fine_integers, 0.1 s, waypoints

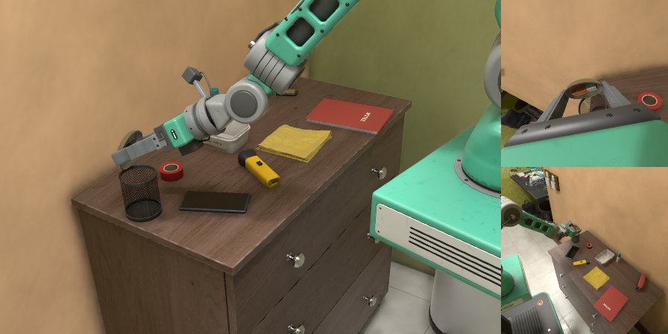R 637 300 854, 74 49 -45, 45 -87 -20, 77. Camera -249 813 1396, 64 -58 -51, -69 -72 -4
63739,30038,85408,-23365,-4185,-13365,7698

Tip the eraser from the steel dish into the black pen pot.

65133,30790,85414,-23449,-4210,-13292,6699
